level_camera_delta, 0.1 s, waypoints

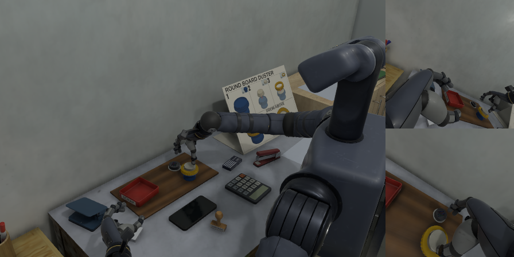R -18 825 1208, -4 100 0, -64 -3 77, 76, tips 15 1 124, 24 93 126, 6 93 126, -10 40 66, -21 39 59. L -166 753 812, 43 21 88, 86 19 -47, 50, tips 15 -15 124, 24 -79 125, 6 -79 125, -10 -41 66, -21 -39 59. Camera 1678, 1 50 86, 100 -1 0

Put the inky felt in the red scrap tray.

R473491526496548507500t500499500i500500500m500500500r500500499l500500499 L500500500500501500501t499500500i500500500m500500500r500500500l500500500
